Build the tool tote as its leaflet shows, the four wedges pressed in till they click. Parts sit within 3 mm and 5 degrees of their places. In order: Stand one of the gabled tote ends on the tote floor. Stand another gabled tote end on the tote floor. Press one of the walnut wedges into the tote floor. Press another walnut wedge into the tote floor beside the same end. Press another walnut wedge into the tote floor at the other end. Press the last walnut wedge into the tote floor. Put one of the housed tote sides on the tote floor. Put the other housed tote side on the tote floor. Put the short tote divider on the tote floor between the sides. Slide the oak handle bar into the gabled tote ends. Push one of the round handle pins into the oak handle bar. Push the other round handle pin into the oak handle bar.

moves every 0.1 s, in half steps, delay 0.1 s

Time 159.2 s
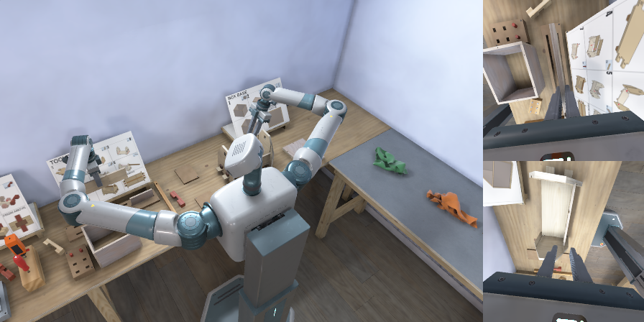C546 R517799587463590476554500416032e618744565 L339814512500600500444500583008e357751429

R483464508472500547500 L633498591
R491478504 L635498590502502498500
L635498588
L633498589e537498598
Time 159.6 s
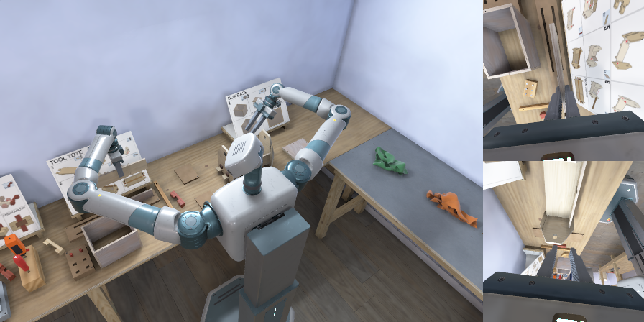C546 R515795589446577466554500416032e622748563 L361814528501600500444500583008e360751442

L633498591e542496603
Re495500503 L633498591e549494608
L635498590
L633500591502502498500
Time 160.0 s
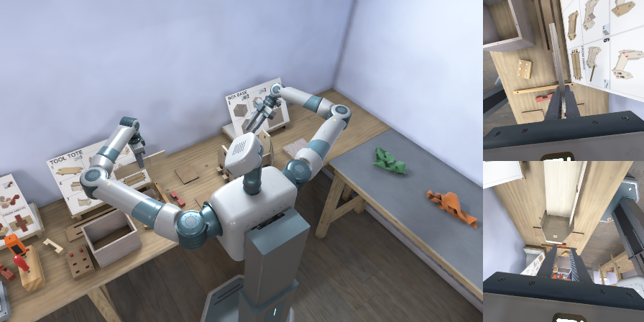C546 R515795589446577466554500416032e622748563 L383814543501600500445501583008e368750459

L633496591
L633496591e578500609
L633498589e586500610
L633498589e593494604
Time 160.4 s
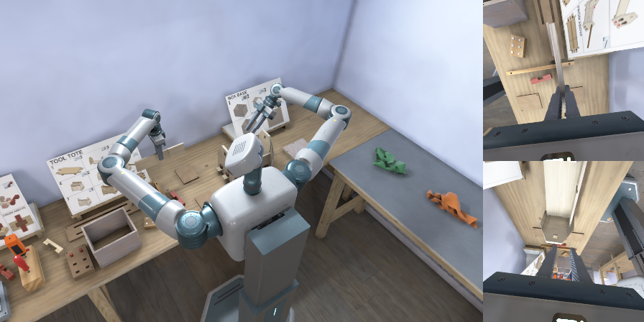C546 R515795589446577466554500416032e622748563 L403814557502600500445501584008e376750472

L633498591
L633498591504502499500
L633496591
L633498589
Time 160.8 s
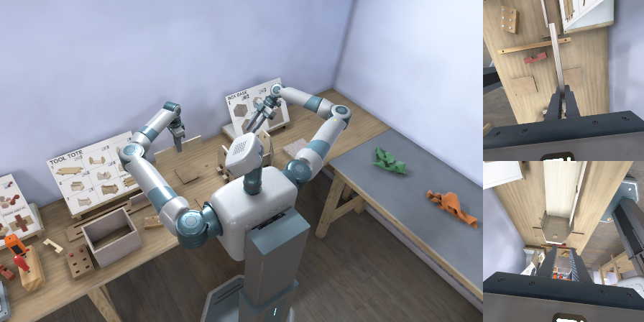C546 R515795589446577466554500416032e622748563 L425814572502600500446501584008e392750489

L633496589e646500590
L626498584e652500581
L591498559e618498557
hold
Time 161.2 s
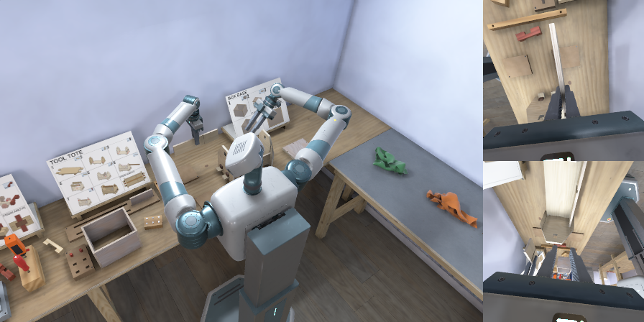C546 R515795589446577466554500416032e622748563 L446814587503600500446501584008e414750504

L512496508
L497496497
hold
hold
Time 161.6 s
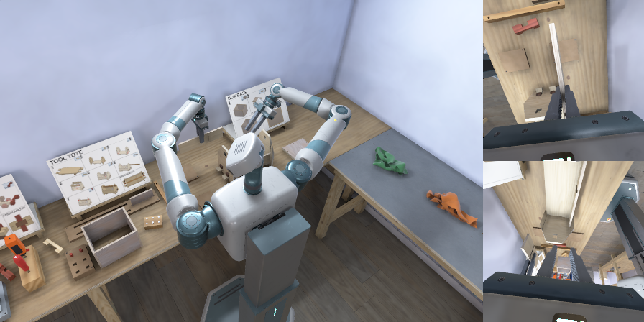C546 R515795589446577466554500416032e622748563 L450814590502600502446500584008e422750507

hold
hold
R501496496
R501496494 L499496494
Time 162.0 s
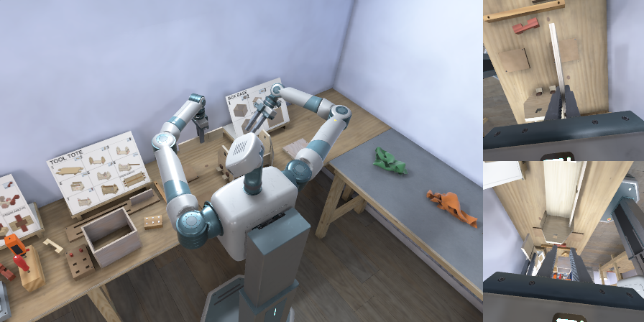C546 R515795589446577466554500416032e622748563 L450814590502600501446500584008e422750507

hold
hold
hold
hold
B500497500
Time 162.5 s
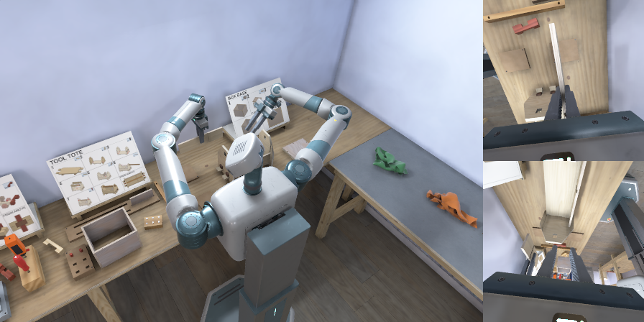C546 R515795589446577466554500416032e622748563 L450814590502600501446500584008e422750507

B500490500
L501498496 B500479500
B500467500
B500457500
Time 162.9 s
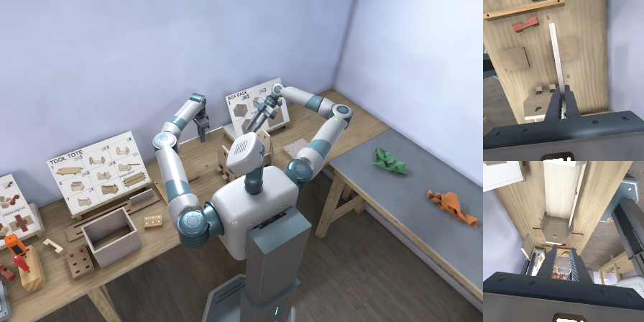C546 R517794590446577466554500416032e625748565 L452814591503600502446500584008e425750509

B500450500
B500445500
B500442500
B500441500
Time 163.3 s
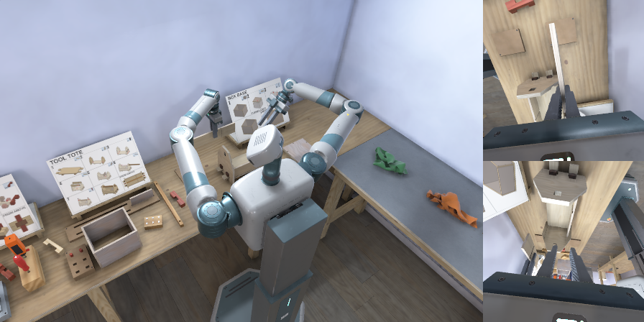C546 R535795602446577466554500416032e642748576 L470814603502600501446500584008e442750520

B500443500
B500448500
B500455499
B499463499
